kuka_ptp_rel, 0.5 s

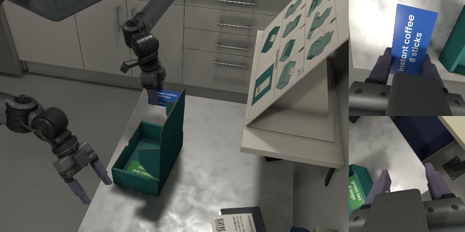R joints -41 31 -11 128 9 -46 26, 327 -274 157, 64 0 -76, 0 -100 0, 66. L joints -4 44 -81 127 59 -81 48, 168 169 103, 16 7 -98, 40 -92 0, 54. Torso joints 580. Base. Camera 857 -643 990, -44 59 -68, 79 61 1

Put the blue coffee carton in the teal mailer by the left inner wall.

R: PTP_REL {A1 -0.07, A2 0.06, A3 0.08, A4 0.02, A5 -0.07, A6 0.02, A7 0.09}
L: PTP_REL {A1 17.27, A2 -10.82, A3 -16.70, A4 -5.25, A5 -12.02, A6 -8.92, A7 18.67}
L: GRIP(51.6)
